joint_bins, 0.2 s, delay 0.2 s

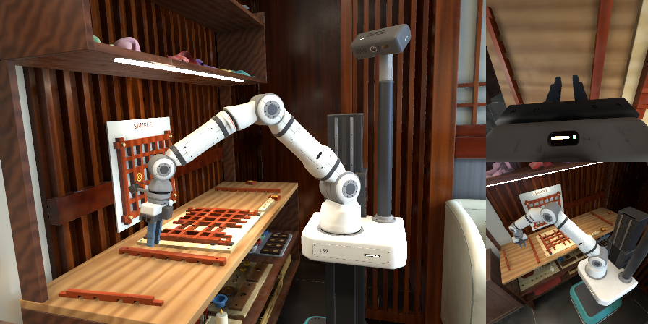R joints 47 39 80 -3 50 39, 510 -490 75, 10 -16 -98, -99 -11 -9, 22. Torso joints 401. Base. Camera 1335 142 455, -92 -37 -15, -37 93 -5

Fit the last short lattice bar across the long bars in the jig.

117 145 97 123 136 139 50 128 128 128 128
